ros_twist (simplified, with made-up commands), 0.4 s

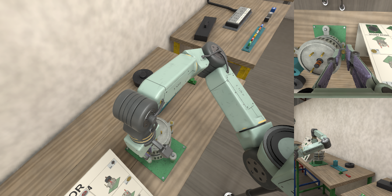R 480 258 186, 0 0 -100, -25 97 0, 16. Base. Camera 311 326 700, 53 -31 -79, -61 -79 -10

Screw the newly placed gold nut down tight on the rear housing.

twist: {linear: {x: 0.000, y: 0.000, z: -0.004}, angular: {x: 0.00, y: 0.01, z: 2.11}}
gripper: {position: 0.016}
cmd_vel: {linear: {x: 0.000, y: 0.000}, angular: {z: 0.000}}
